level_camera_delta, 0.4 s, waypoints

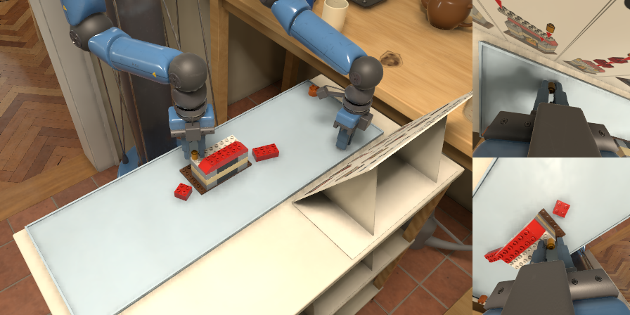R -81 705 660, 0 100 0, -99 0 -15, 24. L 309 776 771, 0 100 0, -63 0 -77, 14. Base. Camera 804, 2 74 67, 100 -3 0

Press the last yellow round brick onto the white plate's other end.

R500488500500500500500 L497487499500500500486 B500500500
